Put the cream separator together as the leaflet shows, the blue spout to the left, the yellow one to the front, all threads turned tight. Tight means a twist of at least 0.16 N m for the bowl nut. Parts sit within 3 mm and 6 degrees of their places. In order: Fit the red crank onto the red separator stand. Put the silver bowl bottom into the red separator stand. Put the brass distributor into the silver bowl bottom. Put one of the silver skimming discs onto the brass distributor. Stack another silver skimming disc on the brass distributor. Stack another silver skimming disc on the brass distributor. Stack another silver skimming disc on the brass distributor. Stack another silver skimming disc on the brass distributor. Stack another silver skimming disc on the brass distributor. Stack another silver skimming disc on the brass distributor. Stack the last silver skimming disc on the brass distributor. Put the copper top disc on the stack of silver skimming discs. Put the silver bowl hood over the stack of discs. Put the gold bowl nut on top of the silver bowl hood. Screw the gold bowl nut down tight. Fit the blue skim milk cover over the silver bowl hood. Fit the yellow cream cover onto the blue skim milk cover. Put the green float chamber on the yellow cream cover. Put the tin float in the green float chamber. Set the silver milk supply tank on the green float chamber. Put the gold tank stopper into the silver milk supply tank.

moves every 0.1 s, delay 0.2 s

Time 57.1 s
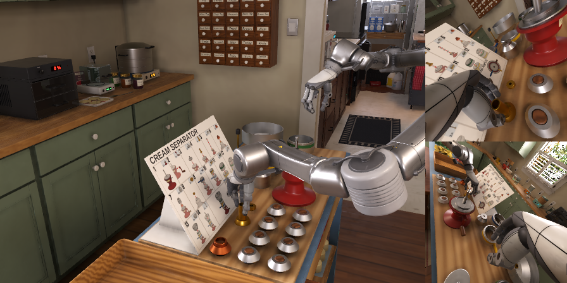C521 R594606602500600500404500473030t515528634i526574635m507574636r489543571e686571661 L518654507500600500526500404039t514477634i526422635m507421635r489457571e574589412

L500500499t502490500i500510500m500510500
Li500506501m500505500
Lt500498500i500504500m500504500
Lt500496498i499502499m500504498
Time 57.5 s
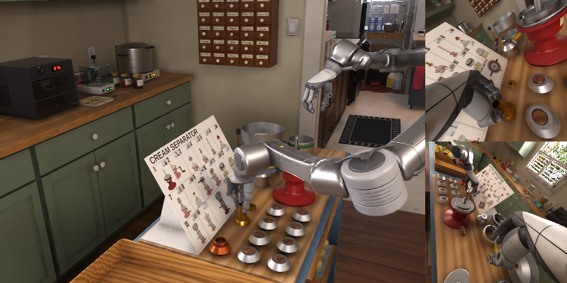C521 R594606602500600500404500473030t515528634i526574635m507574636r489543571e686571661 L518654507499600499527499404022t515469634i526430635m507431636r489457571e574589412

Lt502480493i498510496m499511495r500499498
Lt504467486i497516494m499517492r500500497
Lt504463483i497517493m499518491r500500497
Lt504464484i497518494r500500497
L500498499t504464484m499518491r500500497
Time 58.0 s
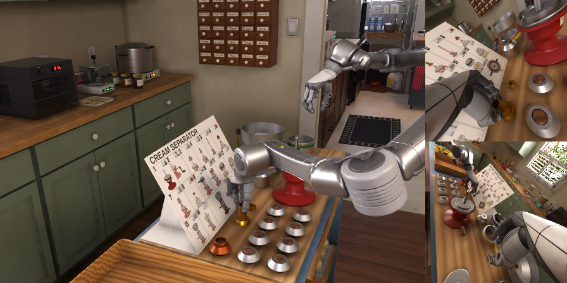C521 R594606602500600500404500473030t515528634i526574635m507574636r489543571e686571661 L518655507500600499527499404017t516466633i525433635m507434635r489456569e574589412

L501488500t504465484i498518493r500500497
L503475502t503466485i498517493r500499497
L510462506t502470487i498515494m499516492r500499497
L517454511t502473489i498513495m498515493r500499497
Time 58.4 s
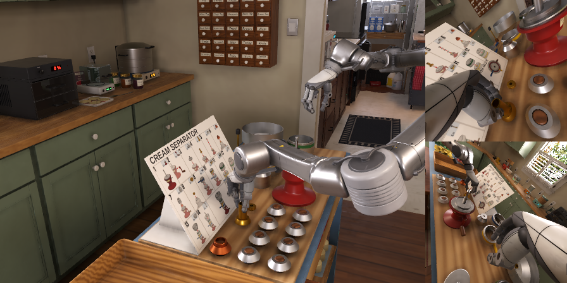C521 R594606602500600500404500473030t515528634i526574635m507574636r489543571e686571661 L518653508500600499527499404016t516465633i525433635m507433635r489456566e574589412

L521450515t502475491i498512496m498514494r500499497
L522450517t501476491i498511496m499513494
L523451517t501477492m500512495r500499499
L523451517t501478492m500511495r500499499e486481513
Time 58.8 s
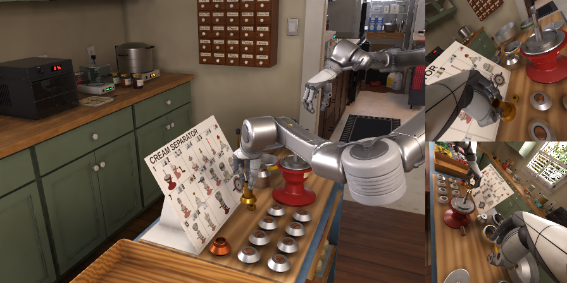C521 R594605602500600500404500473030t515528634i526574635m507574636r489543571e686571661 L524635512499600499527500404016t516466633i526433635m506434635r489455562e572582410

L523451517t501477492e485480515
L524452518t501476491
L528456520t501474490i498512496m500513494
L532462523t501474490i497513496
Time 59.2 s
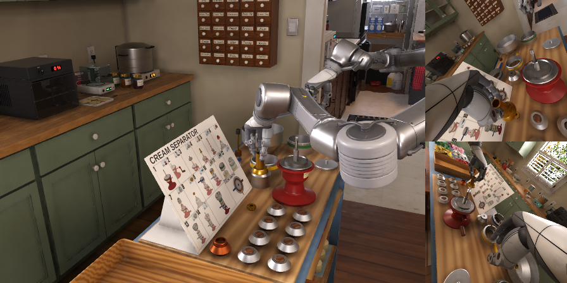C521 R594606602500600500404500473030t515528634i526574635m507574636r489543571e686571661 L533615520499600499527500404016t516466633i526433635m506434635r489454560e569574411

L537471528t501473489i497513495
L540480531t501473489
L542489532t501473490
L540496530t501473489i498514495m500514493
